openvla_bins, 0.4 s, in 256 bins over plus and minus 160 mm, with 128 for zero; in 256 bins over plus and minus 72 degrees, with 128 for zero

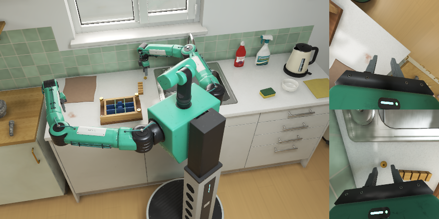R -147 -284 2227, 3 71 70, 33 65 -68, 40. L -648 15 1812, 2 72 69, -80 43 -42, 40. Base. Camera 1408, -2 -72 -70

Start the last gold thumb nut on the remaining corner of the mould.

125 143 142 128 128 128 92 128 128 128 128 128 128 94 128 128 128
